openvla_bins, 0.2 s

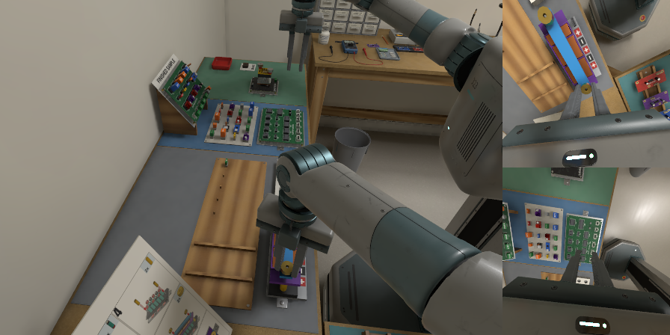R 147 -339 1037, -3 75 66, 99 10 -6, 28. L 73 198 622, -3 75 67, 90 30 -30, 24. Base. Camera 669, 3 -75 -67

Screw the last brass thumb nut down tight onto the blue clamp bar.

128 128 128 128 128 128 55 128 128 128 126 188 181 28 128 128 128
